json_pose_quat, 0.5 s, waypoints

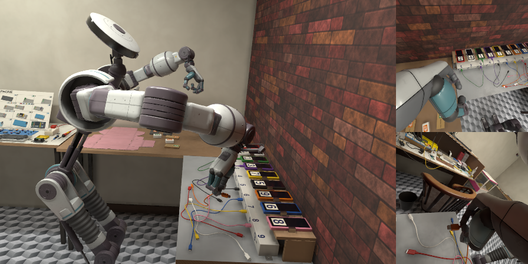R 567 -357 178, -11 -1 -99, -66 -75 7, 0, tips 18 50 133, 28 63 136, 9 54 88. L 453 484 419, -34 -48 -81, -91 -6 42, 9, tips 24 -37 133, 26 -80 135, 9 -54 93. Base. Camera 435 -1366 707, 4 96 -28, 100 -2 6
{"right": {"position": [0.567, -0.357, 0.178], "rotation": [0.021, 0.934, -0.353, -0.048], "gripper": 0.000, "thumb": [0.018, 0.050, 0.133], "index": [0.028, 0.063, 0.136], "middle": [0.009, 0.054, 0.088]}, "left": {"position": [0.453, 0.484, 0.419], "rotation": [0.310, 0.727, -0.612, 0.026], "gripper": 0.009, "thumb": [0.024, -0.037, 0.133], "index": [0.026, -0.080, 0.135], "middle": [0.009, -0.054, 0.093]}, "base": [0.000, 0.000, 0.000]}

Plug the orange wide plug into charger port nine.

{"right": {"position": [0.625, -0.414, 0.054], "rotation": [0.017, 0.987, -0.150, -0.053], "thumb": [0.024, 0.054, 0.131], "index": [0.029, 0.060, 0.133]}, "left": {"position": [0.454, 0.484, 0.419], "index": [0.025, -0.080, 0.135]}}
